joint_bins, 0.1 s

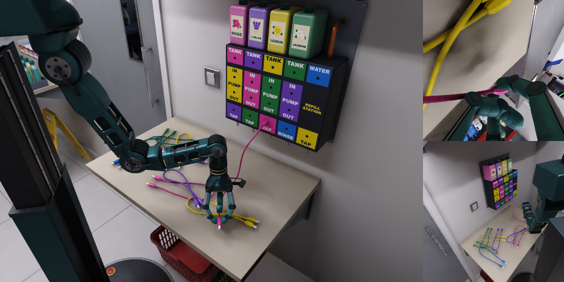R joints 7 16 86 -7 -99 95, 455 -164 950, -12 -71 -69, -20 -66 72, 23, tips 0 29 106, 12 7 149, -14 8 150. Torso joints 823. Base. Camera 338 -815 1713, 12 82 -56, 99 -16 -2

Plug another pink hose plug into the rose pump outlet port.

116 119 138 109 127 115 14 128 128 128 128 128 128 128 128 128 128 128 128 128
